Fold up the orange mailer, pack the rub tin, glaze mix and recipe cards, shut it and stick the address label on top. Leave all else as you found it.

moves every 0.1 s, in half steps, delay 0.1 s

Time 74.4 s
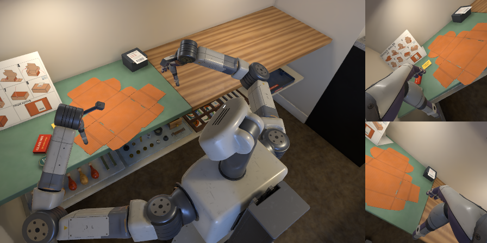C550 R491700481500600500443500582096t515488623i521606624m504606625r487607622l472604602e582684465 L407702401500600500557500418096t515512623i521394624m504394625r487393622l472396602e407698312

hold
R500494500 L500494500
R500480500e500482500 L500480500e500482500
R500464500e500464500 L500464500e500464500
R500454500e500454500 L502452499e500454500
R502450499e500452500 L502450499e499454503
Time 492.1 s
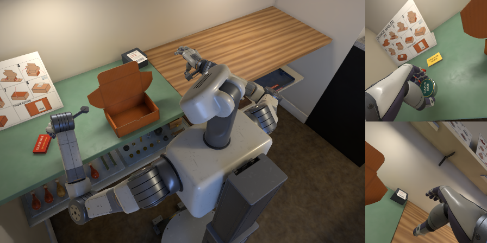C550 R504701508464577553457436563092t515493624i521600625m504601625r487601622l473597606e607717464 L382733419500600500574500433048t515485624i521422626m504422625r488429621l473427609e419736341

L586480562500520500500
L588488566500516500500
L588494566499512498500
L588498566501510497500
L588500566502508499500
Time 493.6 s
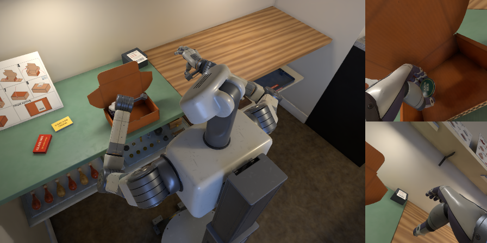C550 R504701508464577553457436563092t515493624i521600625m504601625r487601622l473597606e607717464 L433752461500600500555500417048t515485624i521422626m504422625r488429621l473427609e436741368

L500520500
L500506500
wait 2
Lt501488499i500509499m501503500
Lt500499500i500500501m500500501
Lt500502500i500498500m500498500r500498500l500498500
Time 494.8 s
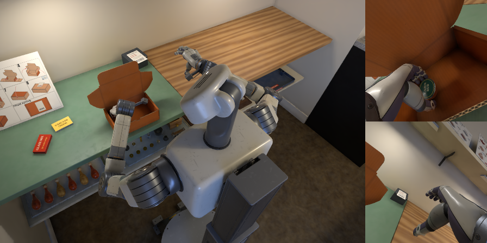C550 R504701508463577553457436563092t515493624i521600625m504601625r487601622l473597606e607717464 L433756461500600501556500417072t515498625i521410626m504411625r488414622l472412609e437743365

Lt500499500i500498500m500488498l500495498
Li500504501m500495499r500496500l500498500
Lm500504501l500498499
Lt500491502i500506502m500506502
L500482500t501482502i500509502m500509502
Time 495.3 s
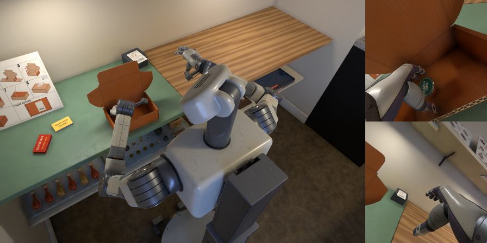C550 R504701508463577553457436563092t515493624i521600625m504601625r487601622l473597606e607717464 L433757461500600500556500417096t515506624i521399625m504391624r488400622l473402605e437743365

L501452497t501477502i499512502m500509502
L502422499m500506501
L503404498t499515498i500493498m500501499l500501501
L493404483m500499499
L476420458l499500500
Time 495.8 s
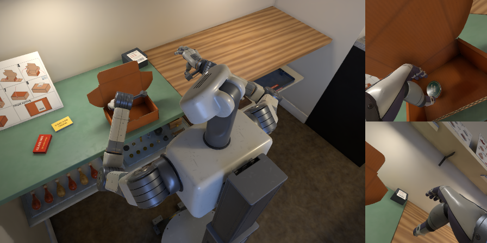C550 R504701508463577553457436563092t515493624i521600625m504601625r487601622l473597606e607717464 L433742461500600500556500417067t515487626i520409627m504402626r488400622l473401605e435739371

L456444436t500507499l500499500
R499500498 L444460422
L437478422e457496440
L428488426
L418494433
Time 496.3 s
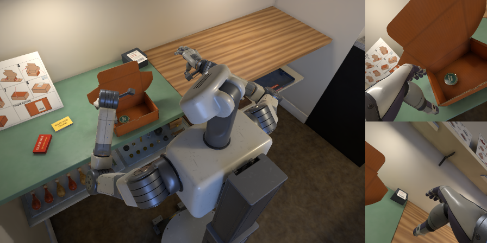C550 R504701508463577553457436563092t515493624i521600625m504601625r487601622l473597606e607717464 L422728444500600501556500417090t515506624i521401625m504401625r488400622l473402605e426735363

L412500439
L407506445498494501500
L405510453500486500500
L406514462500478500500
L407516474500470500500
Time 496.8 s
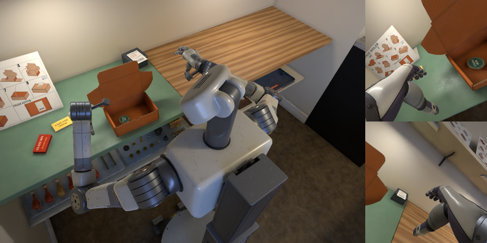C550 R504701508463577553457436563092t515493624i521600625m504601625r487601622l473597606e607718464 L398728428500600500559500419090t515506624i521401625m504401625r488400622l473402606e418734347

L415516485500466500500
L422516492498464501500
L431518498499462503500
L433518502499462503500
L435516501501462502500
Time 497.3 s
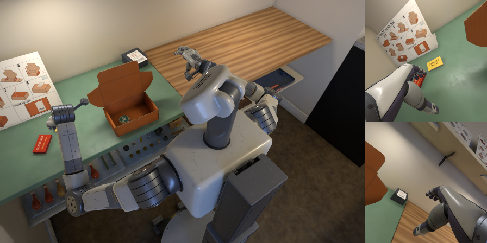C550 R504701508464577553457436563092t515493624i521600625m504601625r487601622l473597606e607718464 L376733424500600500581500441090t515506624i521401625m504401625r488400622l473402606e416732345

L434516499501462502500
L434518499500464500500
L433516502498464501500
L433516502498464501500
L435518501501464502500
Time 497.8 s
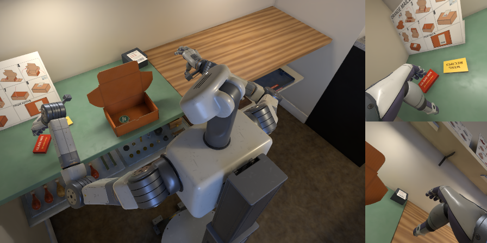C550 R504701508464577553457436563092t515493624i521600625m504601625r487601622l473597606e607718464 L358737424501600500596499472090t515506624i521401625m504401625r488400622l473402606e415728352

L435516501501464502500
L438514498499466503500
L454510500499474503500
L479506502
L496502501500496500500
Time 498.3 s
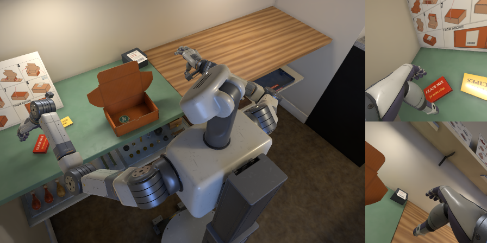C550 R504701508464577553457436563092t515493624i521600625m504601625r487601622l473597606e607718464 L342741424500600500600500502090t515506624i521401625m504401625r488400622l473402606e413722361

hold
hold
L501524502
L501548504
L503558505500498500500
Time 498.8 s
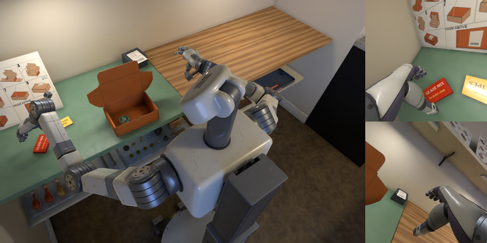C550 R504701508463577553457436563092t515493624i521600625m504601625r487601622l473597606e607718464 L342743424500600500600500504090t515506624i521401625m504401625r488400622l473402606e414722362

L502552503
L501548502
L500540500
L500524500
hold
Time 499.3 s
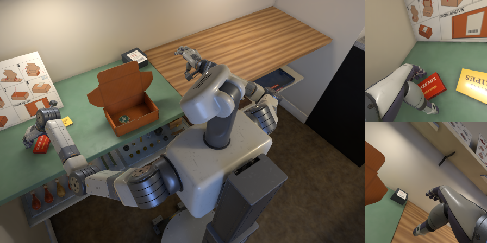C550 R504701508464577553457436563092t515493624i521600625m504601625r487601622l473597606e607718464 L342756425500600500600500504090t515506624i521401625m504401625r488400622l473402606e417726361

L500502500
hold
L500502500t500494500i500506500m500507500r500505500l500506502
Lt500488500i500512500m500513500r500511500l500511504
Lt500489500i500512500r500511500l499512503
Lt500490500i500512500m500513501r500511500l499511500
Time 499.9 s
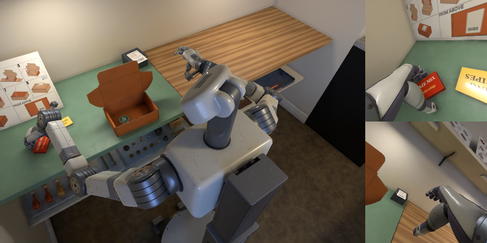C550 R504701508463577553457436563092t515493624i521600625m504601625r487601622l473597606e607718464 L342757425500600500600500504078t515500625i521408625m504406625r488406622l473410609e417727361

Lt500490500i500512500m500512501r500512500
Lt500490500i500512500m500512500r500512500
Lt500491500i500505500m500511500r500511500l499501499
Lt500501500i500501500m500501500r500500499l500503500
Lt500491499i500504499m500500499r500501500
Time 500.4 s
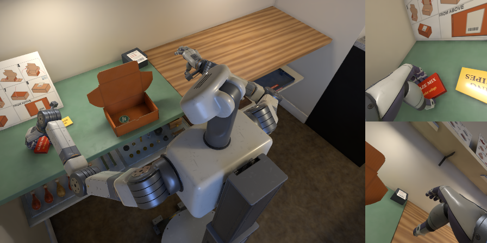C550 R504701508463577553457436563092t515493624i521600625m504601625r487601622l473597606e607718464 L342757425500600500600500504053t515490625i521422626m504422626r488422622l473422609e417727361

Lt501481498i500508499m500502499r500502499
Lt501475496i500512498m500505499r500502500
Lt501477496r500503500
Lt500476496i500515498m500509499l500503500
hold
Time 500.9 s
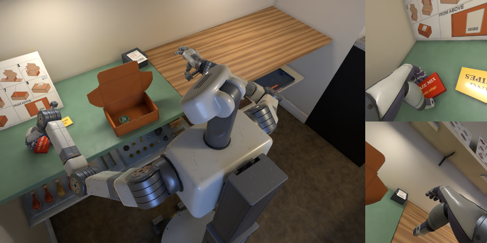C550 R504701508463577553457436563092t515493624i521600625m504601625r487601622l473597606e607718464 L342757425500600500600500504051t516487625i521422625m504422625r487421622l473426609e417727361

Lr500504499
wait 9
L500498500
L500476500t499476495m501508498
L500450500
L500434500
L500436500
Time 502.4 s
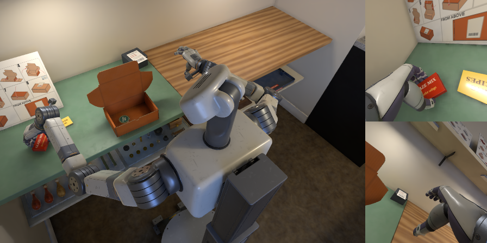C550 R504701508464577553457436563092t515493624i521600625m504601625r487601622l473597606e607718464 L342751425500600500600500504051t515488624i521423626m504422625r487422621l473427609e416725361

L500460500
hold
hold
hold
L528490502500514500500e501512480
L557480505500528500500e502524464
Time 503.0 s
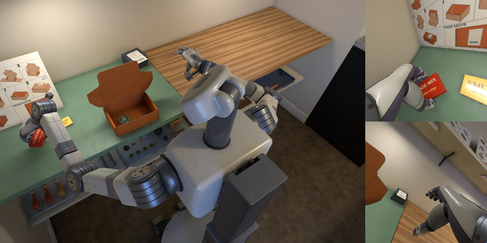C550 R504701508464577553457436563092t515493624i521600625m504601625r487601622l473597606e607718464 L342744425500600500600500504051t515488624i521423626m504422625r487422621l473427609e414723362

L573476504500534500500
L578476505500538500500
L579476506500540500500
L579476506499540498500
L578474505499538498500
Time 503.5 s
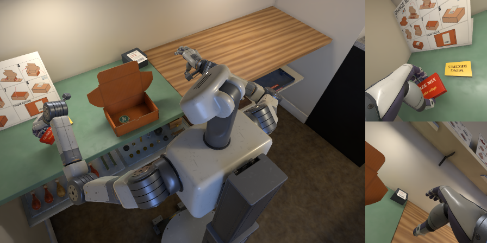C550 R504701508463577553457436563092t515493624i521600625m504601625r487601622l473597606e607718464 L360738426499600500597501474051t515488624i521423626m504422625r487422621l473427609e416729354

L578474505499538498500
L579474506499538498500
L584476510502540499500
L592478517502538499500
L598480527499536498500
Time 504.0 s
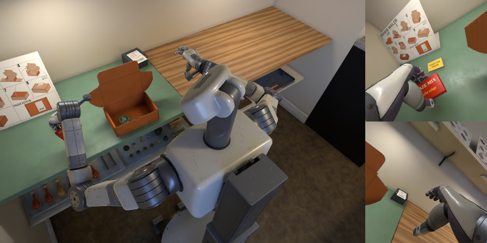C550 R504701508463577553457436563092t515493624i521600625m504601625r487601622l473597606e607718464 L382731428499600500582501442051t515488624i521423626m504422625r487422621l473427609e418733350

L600484541499528498500
L598490552499522498500
L595496558499516498500
L592498561502512499500
L590500562502510499500
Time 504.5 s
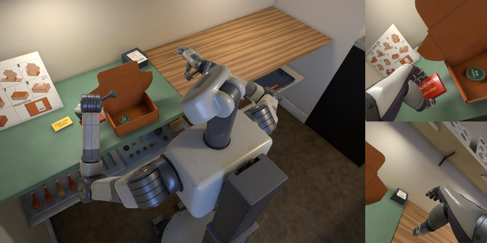C550 R504701508464577553457436563092t515493624i521600625m504601625r487601622l473597606e607718464 L408728439500600499566500424051t515488624i521423626m504422625r487422621l473427609e423735359

L592500563500510500500
L593502562500510500500
L593502562500510500500e523484552
L593502562502510499500e502466545
L586506562502510499500e489454541
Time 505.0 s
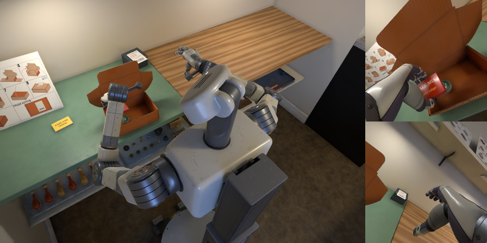C550 R504701508464577553457436563092t515493624i521600625m504601625r487601622l473597606e607718464 L432728456500600500558500419051t515488624i521423626m504422625r487422621l473427609e431733375

L578528561502508499500e489458534
L565554557499506498500e491466526
L541582542e495488506
L521594527502500499500t501475496r501503500e505516489
L507586510e509528482
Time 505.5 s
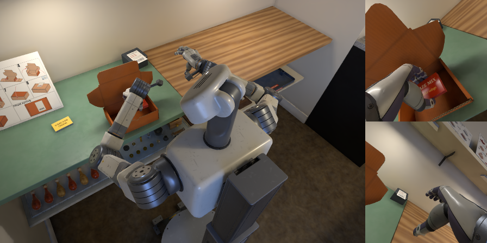C550 R504701508464577553457436563092t515493624i521600625m504601625r487601622l473597606e607717464 L451739471500600499553499415051t515488624i521423626m504422625r487422621l473427609e429724382

L501566502
L499548498
L499538498
L500522500
hold
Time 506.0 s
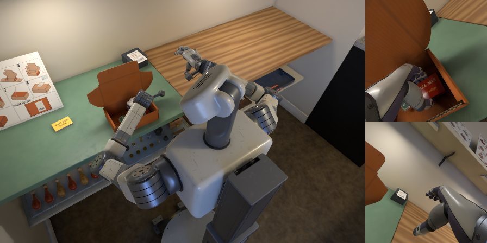C550 R504701508463577553457436563092t515493624i521600625m504601625r487601622l473597606e607717464 L452755472500600500553500415051t515488624i521423626m504422625r488422622l473427609e431730378

L500500500
hold
Lt501481498i499510498m500505499r500502500
Lt500494500i500503500m500502500r500501500
Lt500501500i500499500m500499500r500499500l500499500
Lt500503500i500497500m500497500r500496500l500496500
Lt500504500i500495500m500495500r500494500l500494500
Lt500514499i500482499m500482499r500484500l500481499
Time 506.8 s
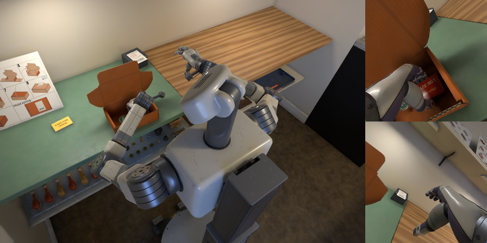C550 R504701508464577553457436563092t515493624i521600625m504601625r487601622l473597606e607717464 L452756472500600500553500415056t515491624i521421626m504420625r488419622l473425609e432731378

Lt500516500i500482500m500479500r500481500l500478496
Lt500512500i500486500m500477499
Lt500504500i500494500m500492500l500492497
Lm500500499
Lm500504500
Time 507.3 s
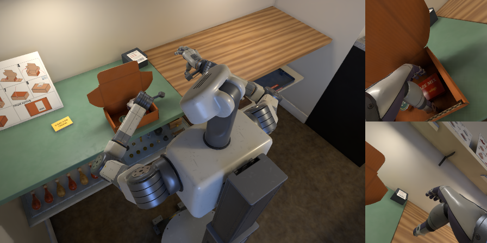C550 R504701508463577553457436563092t515493624i521600625m504601625r487601622l473597606e607717464 L452756472500600500553500415094t515507624i521400626m504396625r488399622l473402605e432731378

hold
L500496500
L500468500
L502434499
L502410499
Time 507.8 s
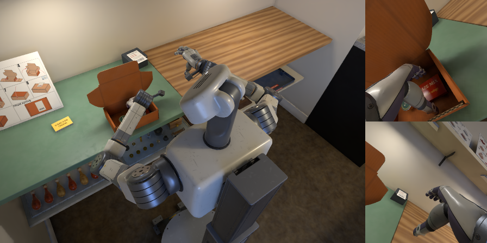C550 R504701508464577553457436563092t515493624i521600625m504601625r487601622l473597606e607717464 L452752472500600500553500415093t515507624i521400626m504399625r488399622l472400604e431730379

L495402493e475446527
L475416474e451442502
L448440453e444460471
L433462437e447484447
L426472430
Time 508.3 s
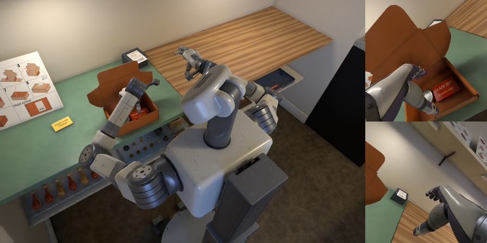C550 R504701508463577553457436563092t515493624i521600625m504601625r487601622l473597606e607718464 L445731466500600501553501415093t515507624i521400626m504399625r488399622l472400604e423719380

L424482428
L423482429
L419486431
L416492434
L414498438
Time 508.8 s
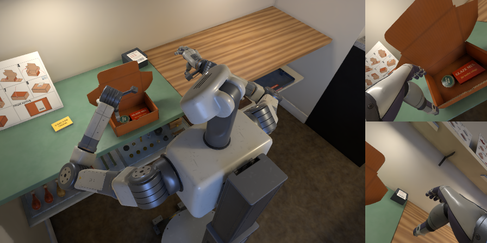C550 R504701508463577553457436563092t515493624i521600625m504601625r487601622l473597606e607718464 L424726447500600501553500415093t515507624i521400626m504399625r488399622l472400604e410718360

L412502442e471482415
L408506447
L407508452e488490429
L403514467500498500500e495496450
L400518488500496500500
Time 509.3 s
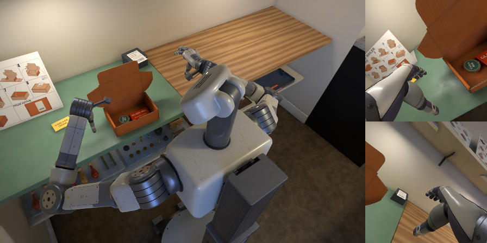C550 R504701508463577553457436563092t515493624i521600625m504601625r487601622l473597606e607718464 L400728432500600500553500415093t515507624i521400626m504399625r488399622l472400604e404714338

L404524515498492501500
L408526539498492501500
L413530554500492500500
L416530562501490502500
L419530562501490502500
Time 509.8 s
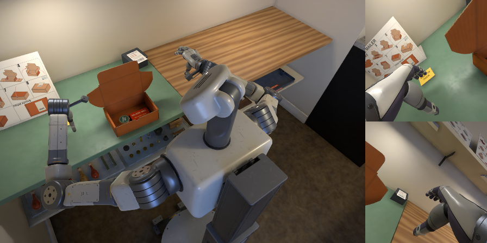C550 R504701508464577553457436563092t515493624i521600625m504601625r487601622l473597606e607718464 L375734439501600500559499419093t515507624i521400626m504399625r488399622l472400604e404714342

L422528563501490502500
L430526557501492502500
L442522547499492503500
L468512527
L491502511
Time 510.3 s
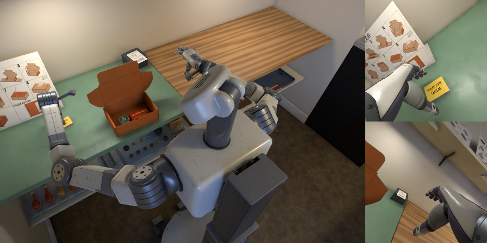C550 R504701508464577553457436563092t515493624i521600625m504601625r487601622l473597606e607718464 L357741453501600499565498424093t515507624i521400626m504399625r488399622l472400604e407710361

hold
hold
L501500502501500502500
hold
L500514500
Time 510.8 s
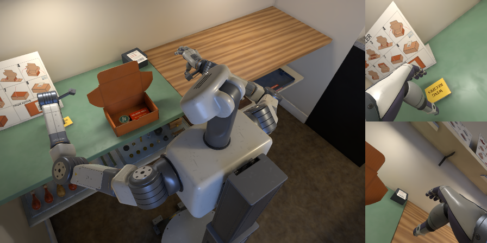C550 R504701508463577553457436563092t515493624i521600625m504601625r487601622l473597606e607718464 L356741454500600500565500424093t515507624i521400626m504399625r488399622l472400604e407709363

L500536500
L501554502
L503556501
L503550501
L500544500
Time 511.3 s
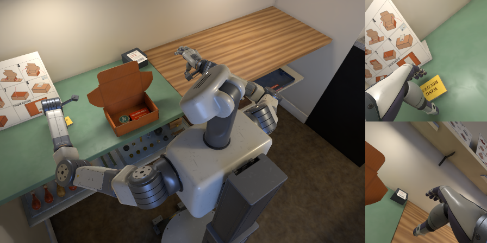C550 R504701508464577553457436563092t515493624i521600625m504601625r487601622l473597606e607718464 L356752454500600500565500424093t515507624i521400626m504399625r488399622l472400604e409713362

L500532500
L500516500
hold
hold
Lt500488500i500511500m500513500r499511500l500505502
hold
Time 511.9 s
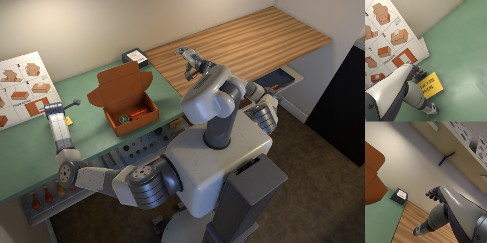C550 R504701508463577553457436563092t515493624i521600625m504601625r487601622l473597606e607718464 L356757454500600500565500424093t515507624i521400626m504399625r488399622l472400604e410716362

Lt500490500i500510500m500513501r500511500l500505502
Lt500490500i500510500m500512501r500511500l500513503
Lt500488500i500511500m500512500r500511500l500520503
Lt500490500i500510500m500512500r500511500l500516502
Lt500502500i500500499m500505500r500505500l500506500
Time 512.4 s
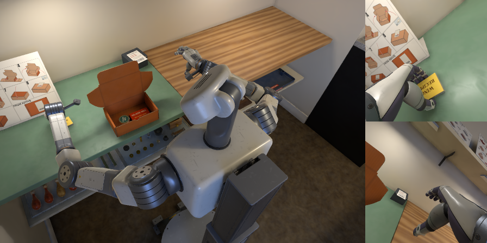C550 R504701508463577553457436563092t515493624i521600625m504601625r487601622l473597606e607718464 L356757454500600500565501424057t515490625i521418626m504417626r487418622l473416609e410716362

Lt500496500i500502500m500500499r500501499
Lt500485498i500505499m500501499r500501499
Lt501476497i499511499m500504499r500502499
Lt501476496i499512498m500505499
Lt501476496i500515498m500509499l500502500
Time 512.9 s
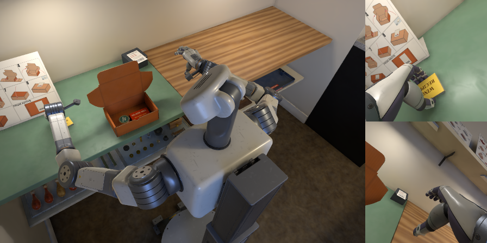C550 R504701508463577553457436563092t515493624i521600625m504601625r487601622l473597606e607718464 L357757454500600500565500424053t515488624i521420625m504419625r487420621l473422609e410716362

Li500515498
Lr501503500
Lt500476496
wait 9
L500488500
L500462500
L498438501
